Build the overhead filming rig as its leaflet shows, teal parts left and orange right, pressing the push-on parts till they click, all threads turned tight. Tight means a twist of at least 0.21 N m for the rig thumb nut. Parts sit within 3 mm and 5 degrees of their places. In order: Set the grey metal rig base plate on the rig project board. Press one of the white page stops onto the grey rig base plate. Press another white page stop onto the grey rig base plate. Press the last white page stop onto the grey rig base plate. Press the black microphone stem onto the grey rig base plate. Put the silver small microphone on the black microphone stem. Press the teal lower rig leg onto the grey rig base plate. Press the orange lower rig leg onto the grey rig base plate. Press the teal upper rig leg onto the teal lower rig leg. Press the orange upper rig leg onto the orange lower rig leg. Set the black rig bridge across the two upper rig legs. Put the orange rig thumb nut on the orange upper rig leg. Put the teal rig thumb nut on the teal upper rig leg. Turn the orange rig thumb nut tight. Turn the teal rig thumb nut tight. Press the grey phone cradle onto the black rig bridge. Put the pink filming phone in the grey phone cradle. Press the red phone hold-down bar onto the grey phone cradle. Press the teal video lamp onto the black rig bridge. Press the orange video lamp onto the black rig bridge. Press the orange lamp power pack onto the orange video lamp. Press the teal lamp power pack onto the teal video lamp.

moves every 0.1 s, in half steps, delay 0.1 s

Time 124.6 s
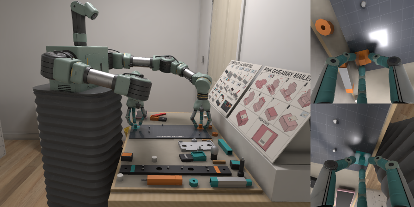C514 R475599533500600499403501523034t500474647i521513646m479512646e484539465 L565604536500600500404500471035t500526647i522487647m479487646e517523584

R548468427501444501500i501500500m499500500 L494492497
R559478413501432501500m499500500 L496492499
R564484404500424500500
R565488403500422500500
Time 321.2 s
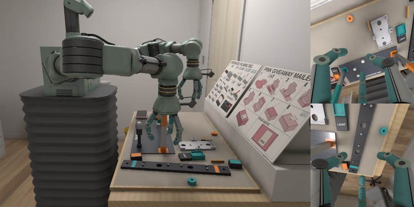C514 R513576427500600505468504405081t500451646i542524647m458524646e459505378 L547559512502600494520493402062t500519649i543476646m458477647e500502571

R542600517503460497500
R527574512503474497500
R514550508501484499500
hold
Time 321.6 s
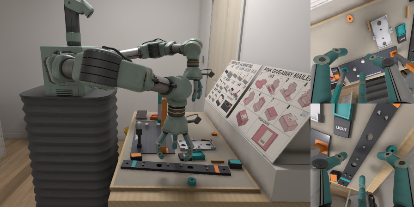C514 R520592429500600506489506401081t500451646i542524647m458524646e467512383 L547559512502600494520493402062t500519649i543476646m458477647e500502571

R500508503
hold
hold
hold
R497506503500500497500
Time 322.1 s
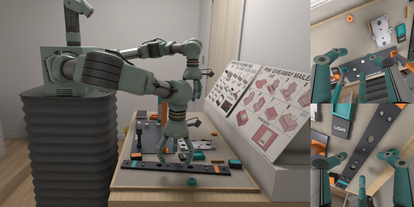C514 R521595429500600506491506401081t500451646i542524647m458524646e468514384 L547559512502600494520493402062t500519649i543476646m458477647e500502571

R497516503
R497532500
R497542500
R499548501
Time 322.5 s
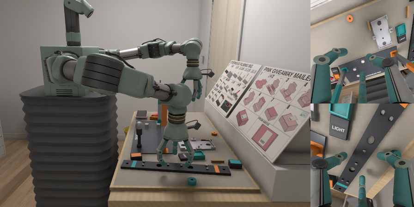C514 R521598429501600507491507401081t500451646i542524647m458524646e468515383 L547559512502600494520493402062t500519649i543476646m458477647e500502571

R499544501
R499532501
R499518501
hold
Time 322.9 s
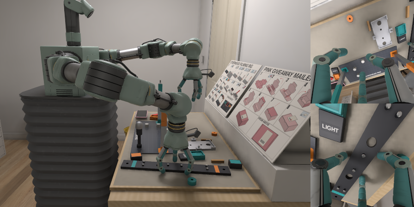C514 R521605429501600506491507401081t500451646i542524646m458524646e469519384 L547559512502600494520493402062t500519649i543476646m458477647e500502571

hold
R496506502500500500500m499500501
hold
hold
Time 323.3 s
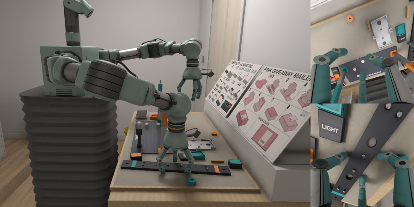C514 R521605430501600506491506401081t500451646i542525646m458524646e470519385 L547559512502600494520493402062t500519649i543476646m458477647e500502570

Ri501500500
Rt500519500
Rt500515503
Rt500515502
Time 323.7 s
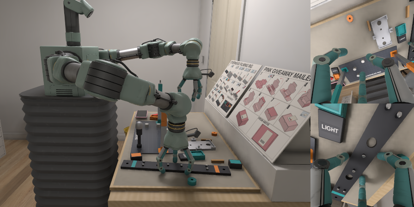C514 R521605430501600506491506401076t500459647i542525646m458525646e470519385 L547559512502600494520493402062t500519649i543476646m458477647e500502570

Rt500514502i501499501
Rt500516500
Rt500519499m499498501
Rt500517498i501497500m499497501
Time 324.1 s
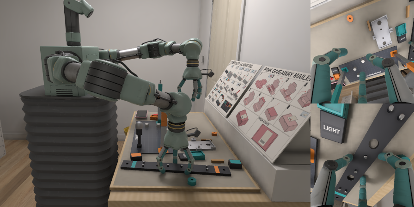C514 R521605430501600506492506401073t500465651i542527647m458527646e470519385 L547559512502600494520493402062t500519649i543476646m458477647e500502570

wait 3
R494506495
R494504495
hold
hold
Rt500522494
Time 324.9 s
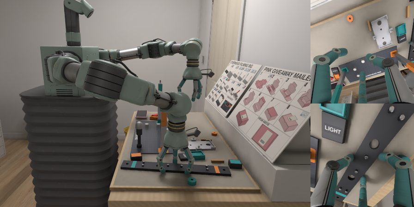C514 R521605430501600507492507401073t500467652i542528647m458528647e470519384 L547559512502600494520493402062t500519649i543476646m458477647e500502570

Rt500529490
hold
Rt500526491i500493500m499494500
Rt500524492i500490500m500492500
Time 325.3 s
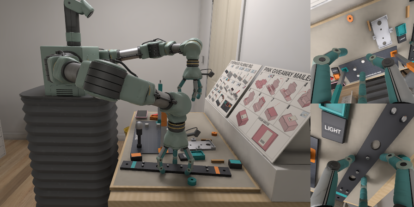C514 R521605430501600507491507401073t500471651i542532646m458531647e470519384 L547559512502600493520493402062t500519649i543476646m458477647e500502570

Rt500523492m500490500
Rm500490501
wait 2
R496500496
R496498496 L497498500
R497494497
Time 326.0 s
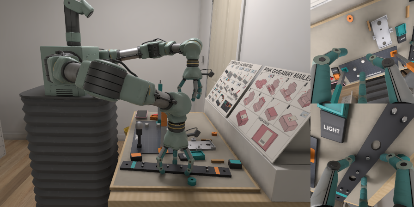C514 R521605430501600506491506401073t500471651i542532646m458531647e470519384 L547559512502600494520493402062t500519649i543476646m458477647e500502570

R496490499
R497486500
R496482502
R497478503
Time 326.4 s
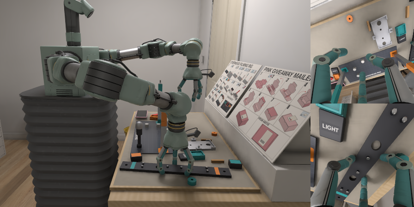C514 R521605429501600506491506401074t500472651i542533646m457532647e469519384 L547559512502600494520493402062t500519649i543476646m458477647e500502570

R497476503
R497476503
R499474501
hold
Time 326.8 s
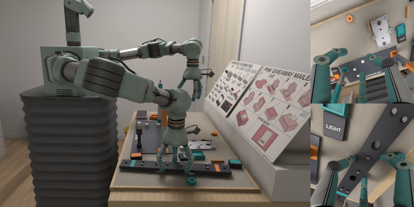C514 R521602429501600506491506401074t500472651i542533646m457532647e469518384 L547559512502600494520493402062t500519649i543476646m458477647e500502571

hold
hold
R497494503
hold
hold
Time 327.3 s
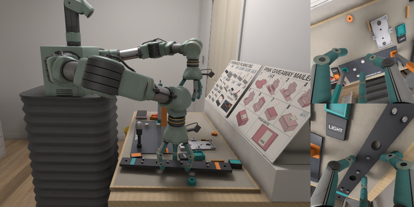C514 R521600429501600506491506401074t500472651i542533646m458532647e468517383 L547559512502600494520493402062t500519649i543476646m458477647e500502571

R497492503
R499486501
R499474501
R499458501
R496438504499502499500
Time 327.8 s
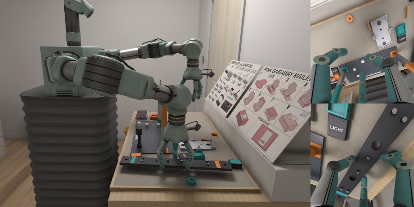C514 R521598429501600506491506401074t500472651i542533646m458532647e468516383 L547559512502600494520493402062t500519649i543476646m458477647e500502571

R495422509499506499500
R497402519500514500500
R494386530500524500500
R493370540499532501500e508436518
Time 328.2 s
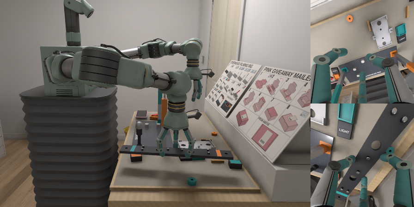C514 R521585431502600506487506401074t500472651i542533646m458532647e467511383 L547559512502600494520493402062t500519649i543476646m458477647e500502571

R491360549499540501500e510426525
R489356553499542501500
R490354556499546501500
R490354556499546501500
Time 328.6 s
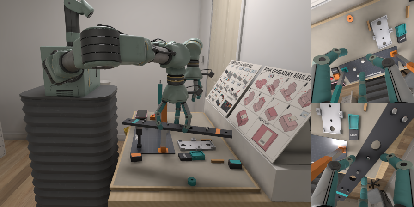C514 R520564438503600505466506406074t500472651i542533646m458532647e467500386 L547559512502600494520493402062t500519649i543476646m458477647e500502571

R491352554500546500500
R490352556500544500500
R488356557500544500500
R487370567499544501500
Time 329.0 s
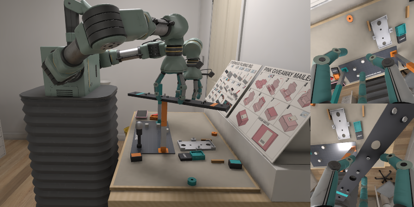C514 R519540447504600504443505418074t500472651i542533646m458532647e469487392 L547559512502600494520493402062t500519649i543476646m458477647e500502570

R486388580500546500500
R483420601500546500500
R481448621500546500500
R479474638500544500500
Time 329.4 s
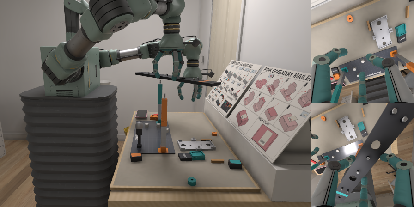C514 R517523460504600503423505436074t500472651i542533646m458532647e471476401 L547559512502600494520493402062t500519649i543476646m458477647e500502570

R476488647500544500500
R475494651500544500500
R475496651501546499500
R476500650503546500500
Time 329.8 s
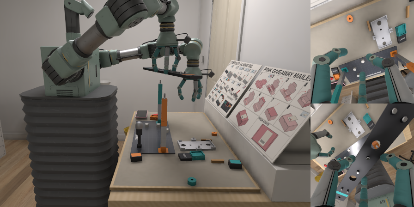C514 R514521483505600501410505457074t500472651i542533646m458532647e479472418 L547559512502600494520493402062t500519649i543476646m458477647e500502570

R477506642503546500500
R479524620503544500500
R482546590501540499500
R489566553501534499500
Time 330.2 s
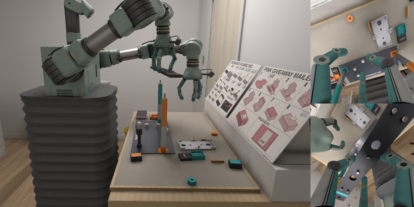C514 R511524506505600501402505481074t500472651i542533646m458532647e486471437 L547559512502600494520493402062t500519649i543476646m458477647e500502570

R493574526501526499500
R496564507501518499500
R494544500
R496524499
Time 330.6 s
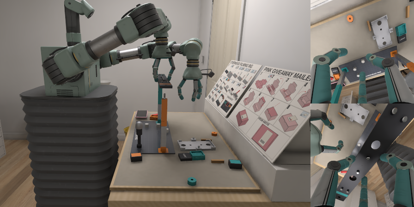C514 R511535511506600500400506496074t500472651i542533646m458532647e491478442 L547559512502600493520493402062t500519649i543476646m458477647e500502570

hold
hold
hold
hold
hold
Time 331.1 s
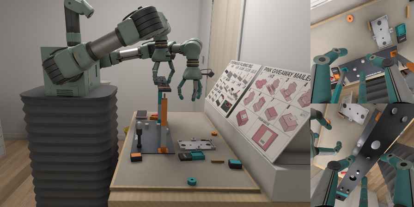C514 R510538511506600501400506497074t500472651i542533646m458532647e492480442 L547559512502600493520493402062t500519649i543476646m458477647e500502570

hold
R497496497
hold
R497496497
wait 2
R496498499
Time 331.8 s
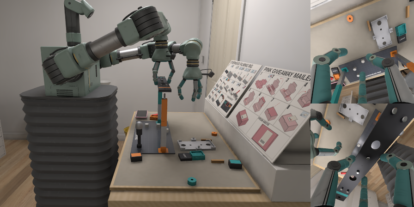C514 R510538510506600501400506496074t500472651i542533646m458532647e492480441 L547559512502600494520493402062t500519649i543476646m458477647e500502570

R496500499
R496504499503502500500
R497504500
R497506500
R497508500500500500500
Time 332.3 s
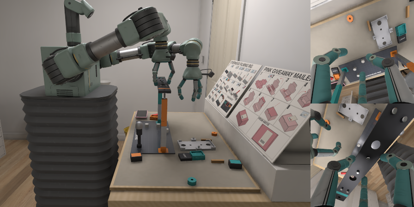C514 R510539510506600501400506497074t500472651i542533646m458532647e492481440 L547559512502600493520493402062t500519649i543476646m458477647e500502570

R497512500
R496514502
R496510502
hold
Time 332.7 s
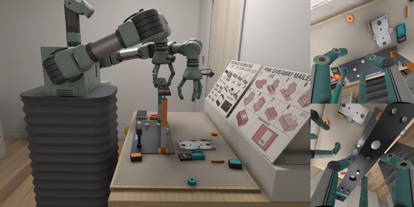C514 R510541510506600502400506497074t500472651i542533646m458532647e493482440 L547559512502600494520493402062t500519649i543476646m458477647e500502570

R496500499
hold
hold
R497496500
hold
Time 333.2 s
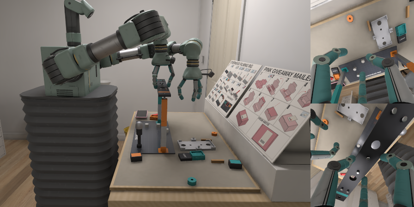C514 R510542510506600501400506497074t500472651i542533646m458532647e493483440 L547559512502600494520493402062t500519649i543476646m458477647e500502570

hold
R497502500
R497510500
R497516500
R497516500
R497512500
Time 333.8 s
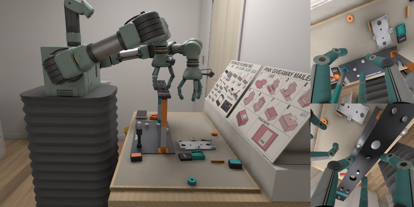C514 R510544510506600501400506497074t500472651i542533646m458532647e494484440 L547559512502600493520493402062t500519649i543476646m458477647e500502570

R497508500
hold
hold
Rt500517494i500492500m500492500 L491488510
Rt500506498i500497500m500497500 L482474522
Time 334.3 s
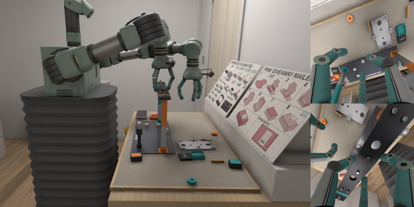C514 R510546510506600501400506497074t500472651i542533646m458532647e494485440 L547559512502600494520493402062t500519649i543476646m458477647e500502570

R497498500t500499500i501500500m499500500 L468452544
R497496500t500498500i502501500m498501500 L456432563501500501500
R497490500t500497499i504501500m496501500 L445416577503500500500
R497482500t500496499i505502500m495502500 L438406587
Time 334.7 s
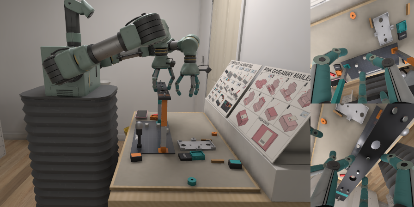C514 R510546510506600501400506497076t500470651i543534646m457534647e494485440 L543553518502600494520493402062t500519649i543476646m458477647e498498577

R497468500t500485496i513502500m486503500 L434406592
R497458500t500478496i514502500m485503499 L433410596503500503500
R497458500t500481497i510499500m489500499 L429428601
R497466500t500490499i503497500m497498499 L424446606503500503500
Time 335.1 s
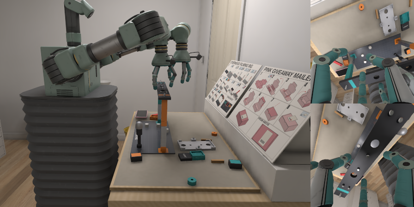C514 R510542510506600501400506497100t500457648i554536646m445536647e493483440 L533538533502600495520495402062t500519649i543476646m458477647e491488593

Rt500498500i498496500m502496500 L420470614
R499488499i495496500m504496500 L418484618504500501500
Ri494496500m505496500 L416494621
Ri494496500m506496500 L416496621
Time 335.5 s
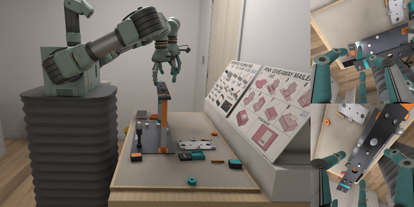C514 R510538510506600501400506497106t500447647i556532646m443533647e492480441 L521532551501600496520496402062t500519649i543476646m458477647e481485611

Ri494496500m506496500 L416498621
Ri494496500m506496500 L414498620503500503500
Ri495497500m506496500 L414498620
L416498618504500501500
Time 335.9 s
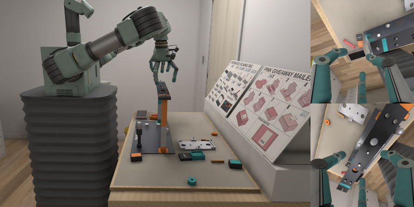C514 R510538511506600501400506497095t500447647i548528646m450529647e492480441 L508532572501600497520497402062t500519649i543476646m458477647e466487628

L420498614504500501500
L425498605
L440498583
L454498558
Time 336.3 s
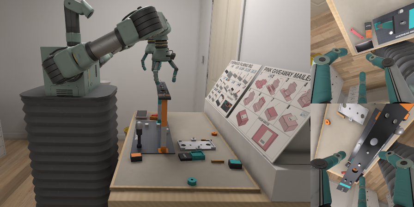C514 R510538511506600501400506497089t500447647i546526646m454526647e492480441 L495532591501600499520499402062t500519649i543476646m458477647e448491641

L473496532
hold
hold
hold
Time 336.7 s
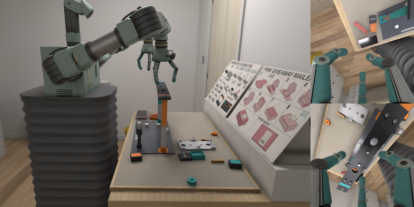C514 R510538511506600501400506497089t500447647i546526646m454526647e492480440 L490532599500600499520499402062t500519649i543476646m458477647e441494646

hold
hold
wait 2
L497498494
L498498493
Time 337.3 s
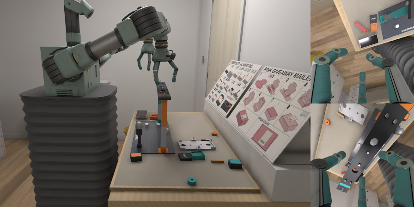C514 R510538511506600501400506497089t500447647i546526646m454526647e492480440 L489532600500600499520499402062t500519649i543476646m458477647e440494646

hold
hold
hold
hold
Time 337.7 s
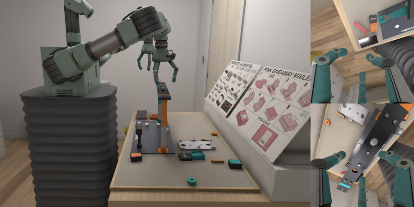C514 R510538510506600501400506497089t500447647i546526646m454526647e492480440 L490532599500600499520499402062t500519649i543476646m458477647e441494646

B500500506
B500500519
B500500533
B500500546
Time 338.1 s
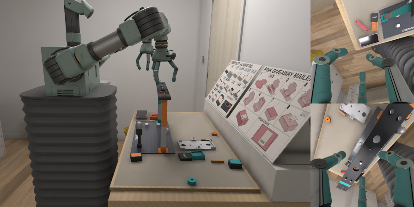C514 R510538514506600502400506494089t500447647i546526646m454526647e494480443 L486532602500600500524500403062t500519649i543476646m458477647e438494646

B500499556
B500499565
B500500571
B500500574
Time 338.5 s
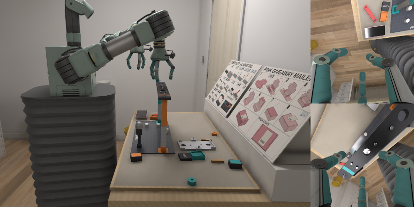C514 R508538534506600503403506476089t500447647i546526646m454526647e503480458 L468532616500600499541499409062t500519649i543476646m458477647e415494650

B500499574
B499499571
R498498496 B499500565
B500500557
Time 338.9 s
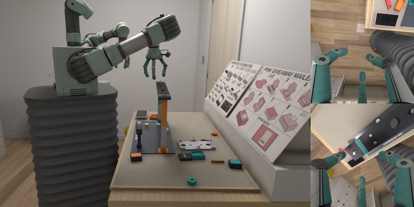C514 R500538556505600504411506456089t500447647i546526646m454526647e512480482 L444532628500600499559499420062t500519649i543476646m458477647e383494650

B500499546
B500499534
B500500519
hold
